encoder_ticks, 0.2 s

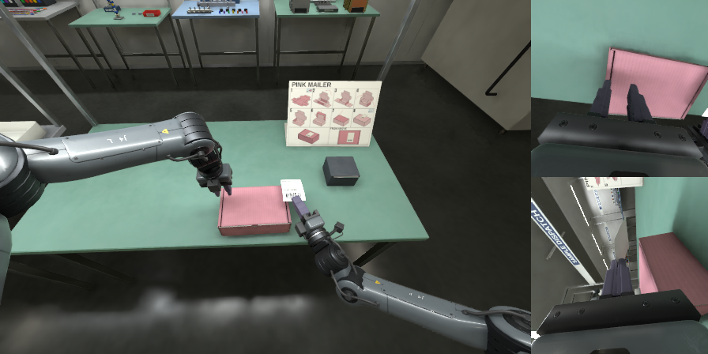R joints 57 38 -106 99 47 -22 -33, 597 -44 131, 86 50 0, 0 0 -100, 0. L joints 109 29 -123 84 -62 16 -23, 592 204 147, 11 -7 -99, 19 -98 9, 30. Torso joints 385. Base. Head 8 52. Camera 234 10 712, 61 8 -79, 14 -99 0
2700,2480,846,3176,2579,1799,1670,0,3292,2377,651,3007,1347,2233,1791,30,385,0,0,2048,2138,2640

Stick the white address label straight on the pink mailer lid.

2679,2417,843,3187,2616,1755,1608,0,3292,2378,651,3007,1348,2233,1791,30,385,0,0,2048,2138,2640
